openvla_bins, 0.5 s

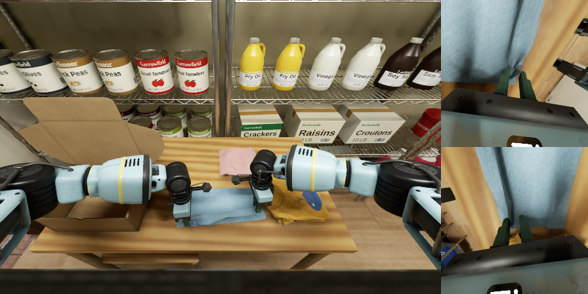R 139 225 644, 2 83 56, -13 -55 82, 20. L -120 260 611, 3 83 56, 13 56 -82, 21. Base. Head 0 44. Camera 1438, 0 -72 -69

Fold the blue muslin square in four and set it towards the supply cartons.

128 115 121 141 127 129 84 128 115 120 141 126 130 82 128 128 128 128 128
